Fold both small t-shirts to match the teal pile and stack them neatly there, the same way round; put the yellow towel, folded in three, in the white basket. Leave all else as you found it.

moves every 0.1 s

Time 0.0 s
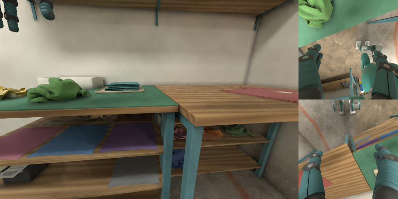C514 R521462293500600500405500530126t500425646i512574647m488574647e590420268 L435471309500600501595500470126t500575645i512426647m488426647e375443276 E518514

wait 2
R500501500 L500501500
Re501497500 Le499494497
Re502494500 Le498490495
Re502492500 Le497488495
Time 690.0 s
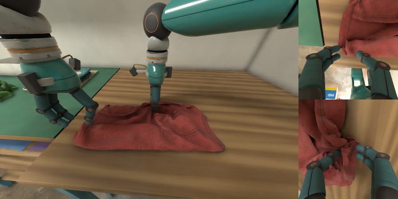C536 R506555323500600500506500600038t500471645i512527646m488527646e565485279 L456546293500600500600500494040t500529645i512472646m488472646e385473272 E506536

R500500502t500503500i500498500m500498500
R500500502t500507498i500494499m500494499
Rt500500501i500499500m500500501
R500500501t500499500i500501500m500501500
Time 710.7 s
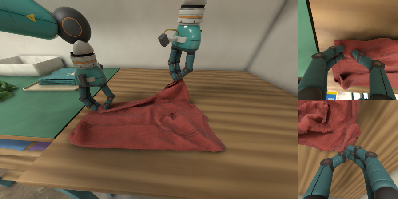C536 R526532331501600509457492590000t500498645i512505647m488504647e582472278 L457557320500600500600500494020t500519646i512482647m488482647e397479280 E506536

R496485477494497500500 Lt500501500
R497487477494497500500 Lm500499500
R497492477495496501500
R498497477496496501500 Lm500500501
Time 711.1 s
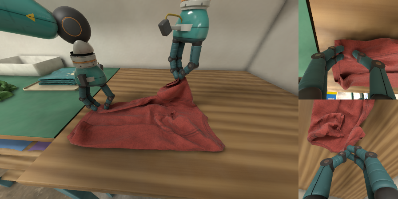C536 R525527321500600502452498588000t500498645i512505646m488504647e585469277 L457557320500600500600500494021t500519646i512482646m488482646e397479280 E506536

R499504475497495500500 Li500498501
R498508474498494500500
R498512475499494500500 Lm500499500
R498514476500494500500
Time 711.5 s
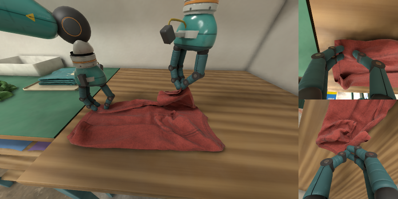C536 R524531310500600500445500583000t500498645i512504646m488504647e590471275 L457557320500600500600500494021t500519646i512482647m488482647e397479280 E506536

R499516476500493500500
R499515477500493500500
R499516478499493500500e506506496
R498516479499493500500e505505497
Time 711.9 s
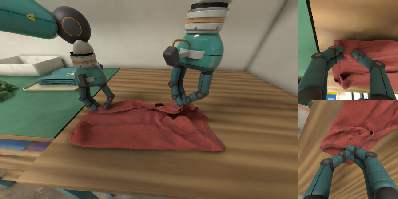C536 R524538301500600500437500577000t500498645i512504646m488504647e593474273 L457557320500600500600500494021t500519646i512482647m488482647e397479280 E506536

R499515482500493500500 Lt500500499
R499514485500494500500
R500510489500496500500
R500507492499497500500
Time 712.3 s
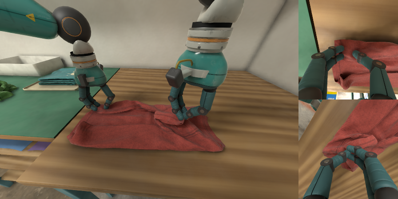C536 R524543294500600500431500572000t500498645i512504646m488504647e594477272 L457557320500600500600500493020t500519645i512482647m488482647e397479280 E506536

R500504496
R500502499500499500500
Lt500500501i500499501
R500500500
hold
R500501499
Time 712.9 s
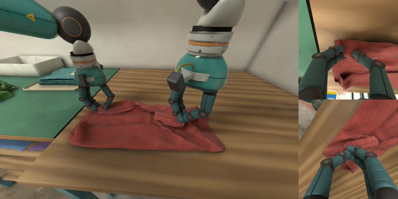C536 R524544294500600500430500571000t500498645i512504646m488504647e594478272 L457557320500600500600500493020t500519646i512482647m488482647e397479280 E506536

R501502498500499500500
R503503497 Li500498500
R504504495500498500500
R505506494500497500500 Lt500499500
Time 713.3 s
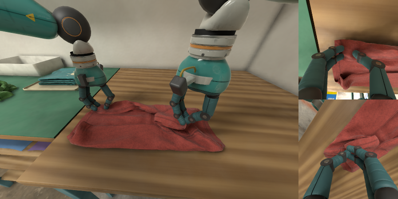C536 R525545292500600500429500570000t500498645i512504646m488504647e596478271 L457557320500600500600500494020t500519646i512482647m488482647e397479280 E506536

R505507493500497500500
R505507493500497500500
R505506494
R503504495500498500500 Lm500498500
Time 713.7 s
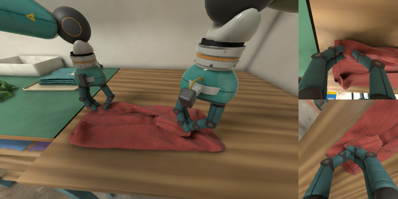C536 R527548290500600500426500568000t500498645i512504646m488504647e598480270 L457557320500600500600500493020t500519646i512482646m488482647e397479280 E506536

R502503496
R501502498 Lt500501500
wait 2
Li500499501m500500501
Rt500522486i500483491m500482490
Rt500505494i500497496m500496496
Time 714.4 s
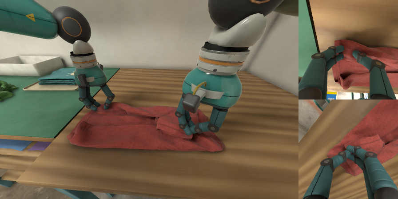C536 R527549289500600500425500567000t500498645i512504646m488504647e599480269 L457557320500600500600500493021t500519646i512482647m488482647e397479280 E506536

Rt500485500i500513500m500512500
Rt500478500i500519500m500518500
Rt500477501i500520501m500520501 Li500499500
Rt500487501i500512501m500512501
